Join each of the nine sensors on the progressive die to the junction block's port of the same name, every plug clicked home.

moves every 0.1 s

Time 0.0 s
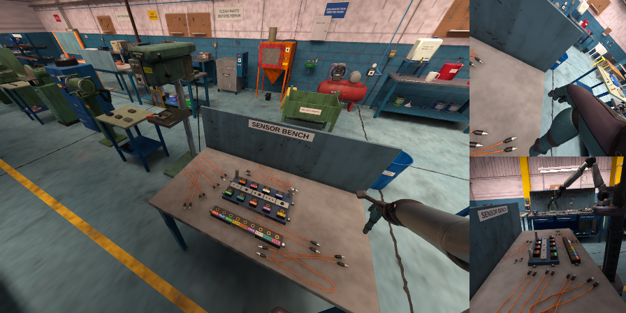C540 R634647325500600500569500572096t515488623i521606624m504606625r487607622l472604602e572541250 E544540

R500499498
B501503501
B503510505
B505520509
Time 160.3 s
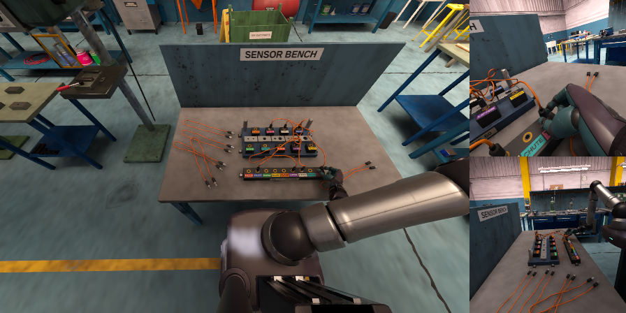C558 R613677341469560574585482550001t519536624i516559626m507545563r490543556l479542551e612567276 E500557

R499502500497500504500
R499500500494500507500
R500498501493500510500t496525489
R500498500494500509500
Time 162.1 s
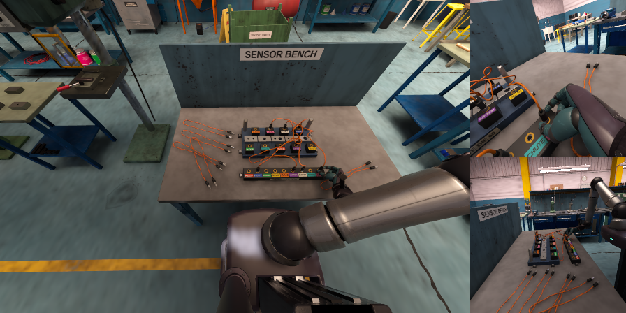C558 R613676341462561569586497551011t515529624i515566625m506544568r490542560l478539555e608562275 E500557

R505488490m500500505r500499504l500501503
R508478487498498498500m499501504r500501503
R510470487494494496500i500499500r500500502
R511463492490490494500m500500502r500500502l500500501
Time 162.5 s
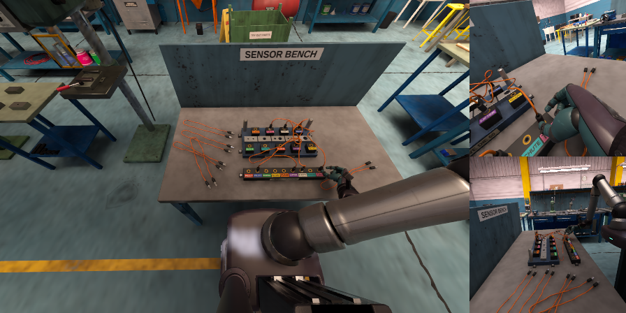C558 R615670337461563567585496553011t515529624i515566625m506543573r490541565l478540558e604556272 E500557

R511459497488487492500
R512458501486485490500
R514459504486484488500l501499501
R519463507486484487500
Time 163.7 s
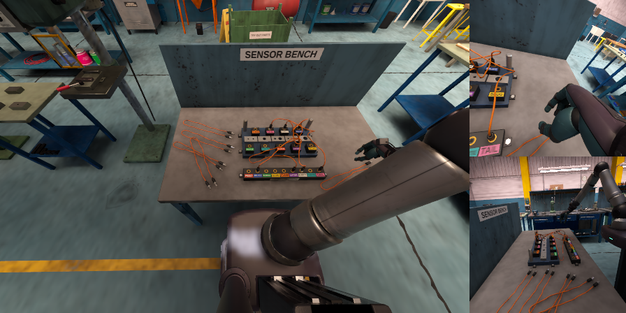C558 R642647344477596513544498590010t515529624i515565625m506543574r490540566l479539559e585542280 E500557

R537498514493484483500
R536499514494484483500
R536499513495484483500
R536500512496484482500
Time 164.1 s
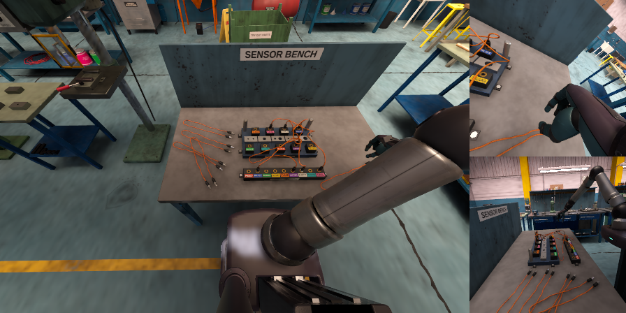C558 R655647348494600503526498597010t515529624i515565625m506543574r490540566l479539559e589547286 E500557

R536501512496484482500e517516507
R535503512497484481500
R535507511498484482500
R533512510499484482500
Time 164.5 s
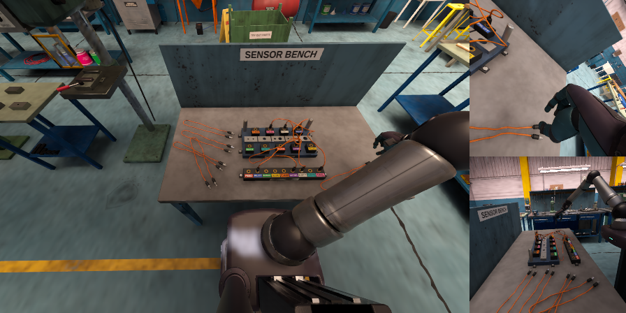C558 R668648352515599500507499600010t515529624i515565625m506543574r490540566l479539559e595553288 E500557

R531517509500484482500
R526523508501484481500
R521529506502484481500
R516535503503484482500e527525481
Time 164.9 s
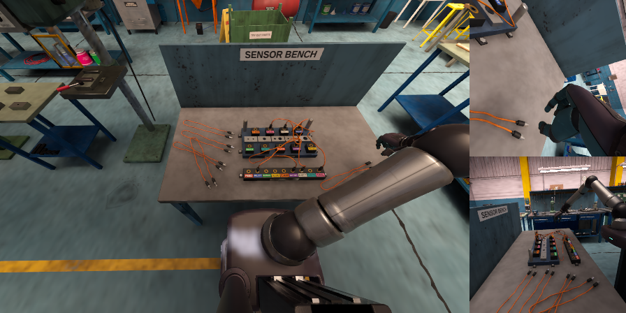C558 R679656355535593505488500599010t515529624i515565625m506543574r490540566l479539559e603560288 E500557

R511538502504484482500e530528475
R508538500504485483500e530530471
R505535500504486484500
R504531499504487486500
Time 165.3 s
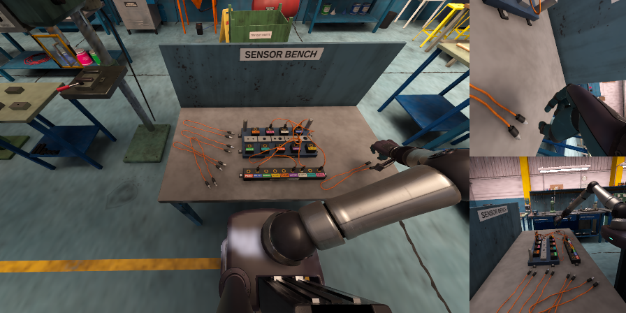C558 R683668357551585516470500595010t515529624i515565625m506543574r490540566l479539559e612570280 E500557

R503528499504490489500
R502526499503493492500
R501523500502496496500
R500518500
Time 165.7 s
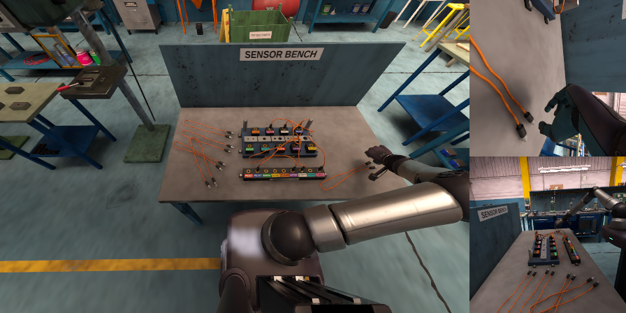C558 R684677357558578524461500592010t515529624i515565625m506543574r490540566l479539559e618579273 E500557

hold
R499504499
hold
hold
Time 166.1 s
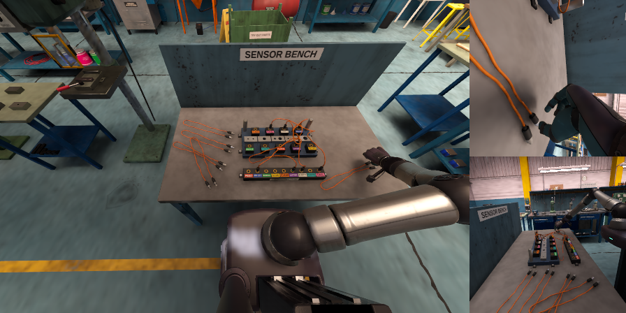C558 R685680357558578525461500592010t515529624i515565625m506543574r490540566l479539559e619581273 E500557

R501504499
R502509500
R504514500
R503515501500500499500
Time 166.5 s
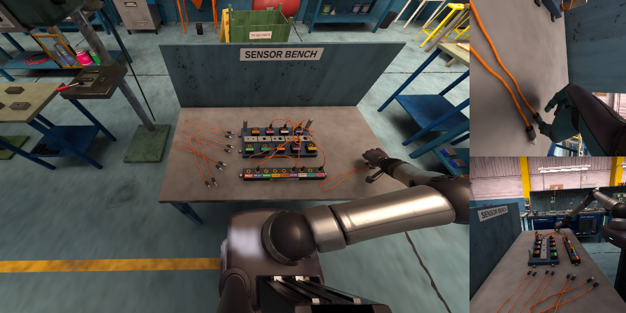C558 R685683357557578525461500592010t515529624i515565625m506543574r490540566l479539559e620584274 E500557

R503513501
R501510501
Re503508497
hold
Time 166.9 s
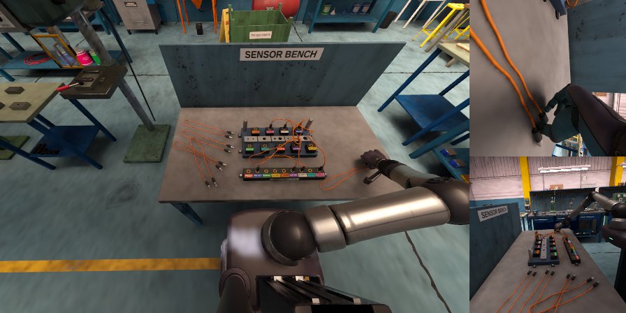C558 R686687358558578525461500592010t515529624i515565625m506543574r490540566l479539559e621587274 E500557

Rt500501500i500499500
R500500499t501507499i501493499m500500498r500500498l500500499
Rt501508498i501492498m500500497r500500497l500500497
Rm500500497
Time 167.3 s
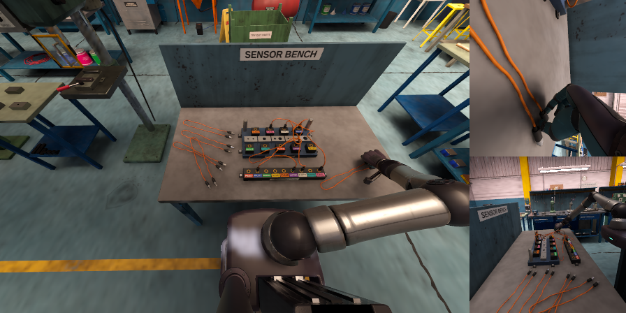C558 R687687358558578525461500592004t515533623i516561625m507543572r490540565l479539558e622588273 E500557

R499500499t500499500i500501500m500500497r500500497l501500497
Rt500502500i500498500m500500497r500500497
Rt500504499i500496499m500500497l500500498
Rt501507498i501494498m500500497r499500497l500500498
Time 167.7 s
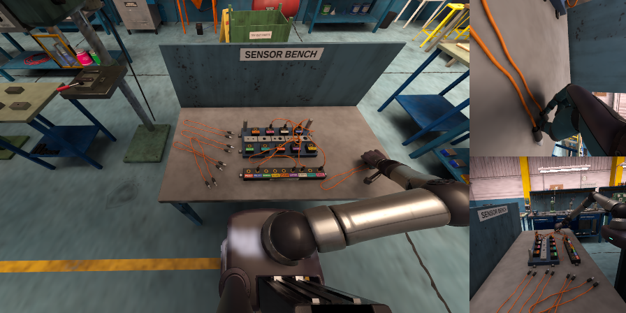C558 R687687358558578525461500592004t515533623i516560625m507543569r491540561l479539555e622588273 E500557

R500500498t501508498i501492498m500500497l500500498
R500500497t501509497i502490497m500500497r500501497l500501498
R500500496t501511497i502489496m500500497
R500500496t501512496i502487495r500501498l500501499
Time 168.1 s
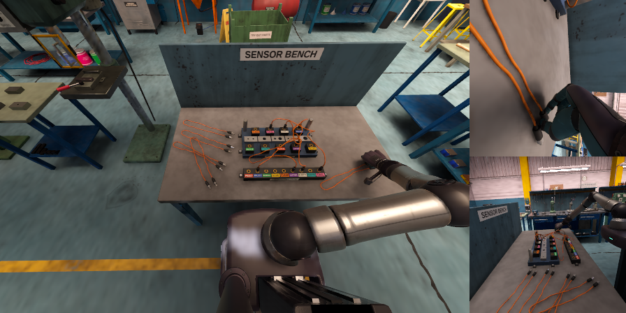C558 R687687357558578525461500592002t515535623i516560624m507544565r490541558l479540552e622588273 E500557

R500499497m500501498r500501498l500501499
R500497498t501512496l500501499
R500494499r499501499l500501499
R499490500t501510497i502489497r499501499
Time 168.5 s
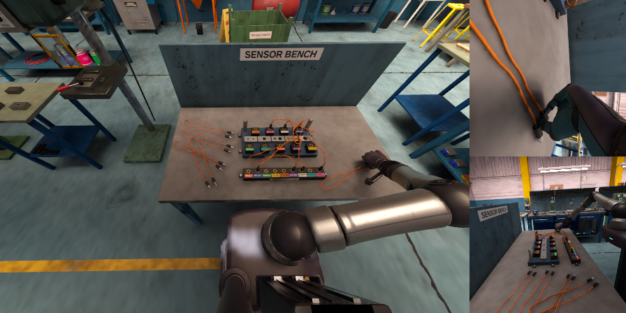C558 R687686357558578525461500592002t515535623i516559624m507545563r490542556l478541551e622587273 E500557

R499487500t501505499i501494499m500501499
R499485500t500503499i500496499
R499485499m499500500r500501500
R499489499t501506499i501495499
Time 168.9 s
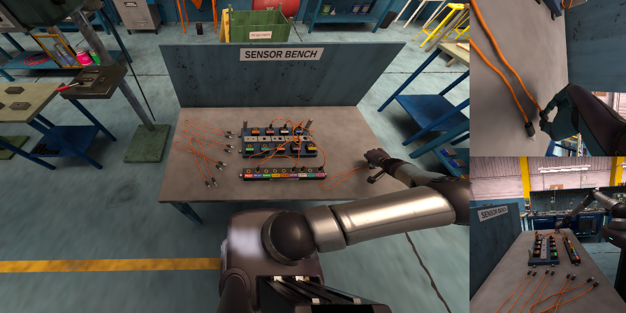C558 R687682357558578525461500592004t515534623i516560625m506545563r490543556l478542551e620584273 E500557

R499493499
hold
Rt500506499i501493498m500500501r500500501
hold
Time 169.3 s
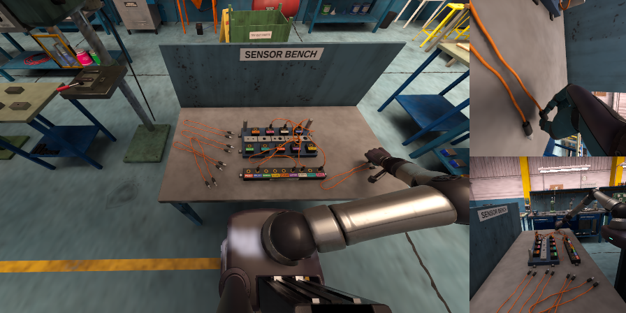C558 R687681357558578525461500592003t516534624i516560625m506545563r490543557l478542551e620583273 E500557

hold
hold
R498488500500500501500
R497476500499500503500
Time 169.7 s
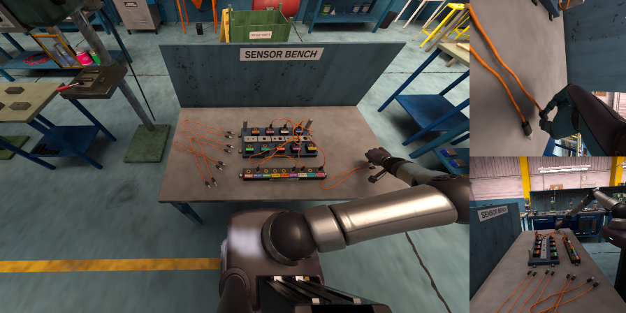C558 R687679357558578525461500592003t515534624i516560625m506545564r490543557l478542551e620582273 E500557

R495461501497500508500
R492451502494501514500e477466528
R490442503492502519500
R488438503491502521500t501509497i501491497r500500499
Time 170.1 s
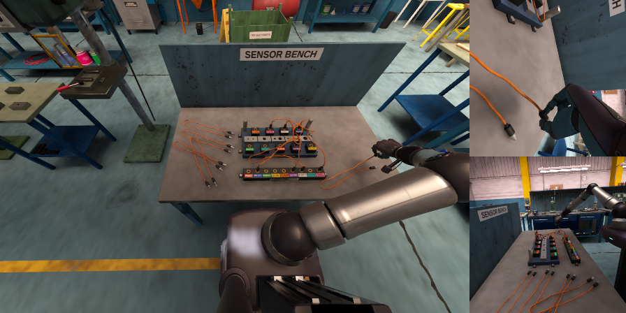C558 R684664357544588519461500592003t515534624i516560625m506545564r490543557l478542551e613572281 E500557

R485437503491502523500t501510497i501489497
R480439503490502523500t501512496i502488496m500500499
R471445504490503523500t501513495i502486495
R462453506490503523500t501515495i502485494
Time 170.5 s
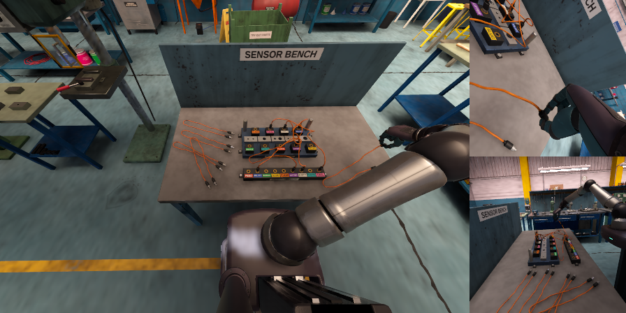C558 R678646358523597510463500593002t516535624i516559625m506545563r490543556l478542551e606566290 E500557

R453466508491503523500i502484494
R446477509491502524500
R442488509492502524500t502516495i503485495
R441495509492502524500
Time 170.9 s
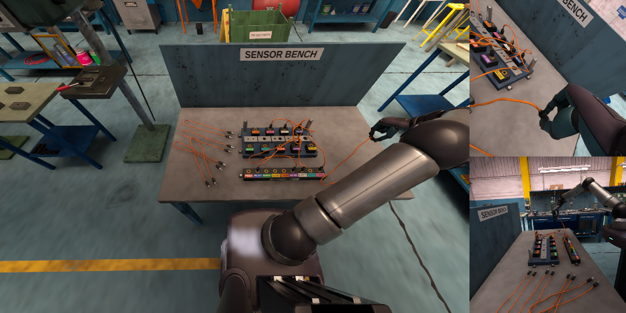C558 R660637361497600499466500594002t515535624i516559625m506545563r490543556l478542551e601562294 E500557

R440498510492502523500
R440499510492502523500t501514495i501486495
R440501509492502524500t500509497i500491497
R440503509492502524500t500506498i500494498e495500507
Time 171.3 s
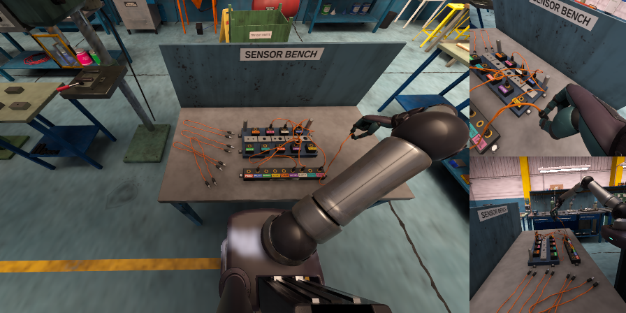C558 R639637364470595490469500595002t515535624i516559625m506545563r490543556l478542551e597561298 E500557

R441509508493502524500t501506498m500500501
R444516509493502524500
R452530507493502524500
R461542507493502524500
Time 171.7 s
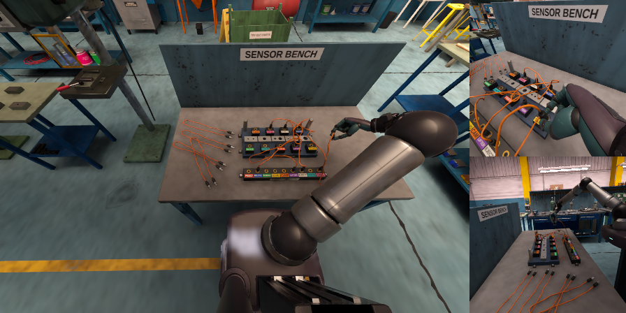C558 R620642367445582484471500596003t515534624i516559625m506545563r490543556l478542551e597563301 E500557

R472551508493502523500e522545516
R482552510494502521500e524554516
R489545515496501515500e519552516
R493535520498501510500
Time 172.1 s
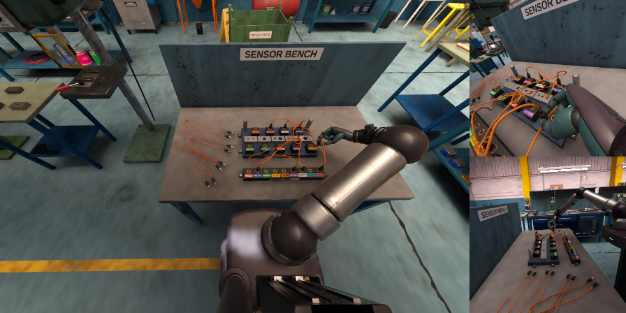C558 R611659372425563479473500596003t515534624i516559625m506545563r490543556l478542551e604579306 E500557

R495522522
R496513520
R498505513500500500500
hold
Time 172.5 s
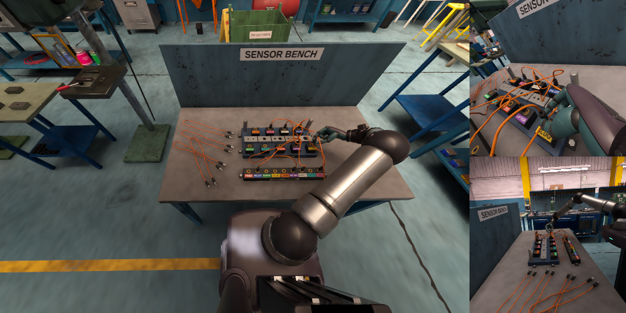C558 R610664378423561479473499596003t515534624i516559625m506545563r490543556l478542551e605588311 E500557

hold
hold
hold
R497490499
R494481499499500501500
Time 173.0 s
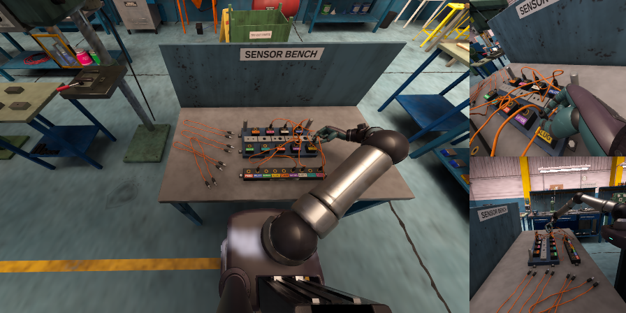C558 R610663378424561479473499596003t515534624i516559625m506545563r490543556l478542551e605588311 E500557

R488475499499500502500
R482478498499500503500
R482494498
R486511499499500503500e500503500
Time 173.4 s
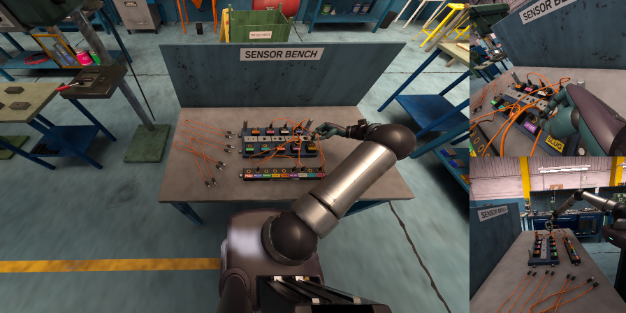C558 R605657378422559478473500596003t515534624i516559625m506545563r490543556l478542551e603582311 E500557

R499521499
R511521500499500503500
R518514499
R517508499
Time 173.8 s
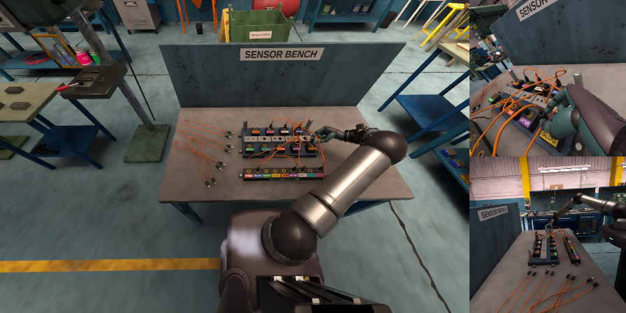C558 R608664378420556477473500596003t515534624i516559625m506545563r490543556l478542551e605590311 E500557

R511502499
R505500499
hold
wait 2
R496500499
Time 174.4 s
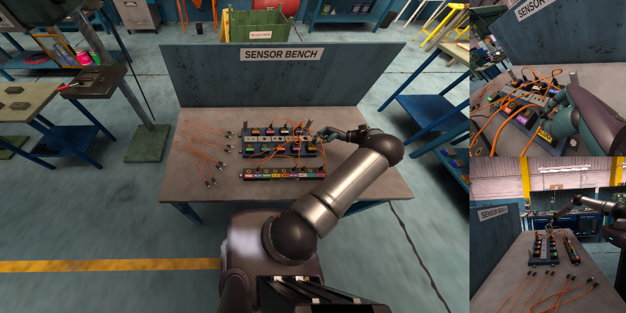C558 R610665378420556478473500596003t515534624i516559625m506545563r490543556l478542551e606593312 E500557

R492501499
R488501499
R485500499
R485499499
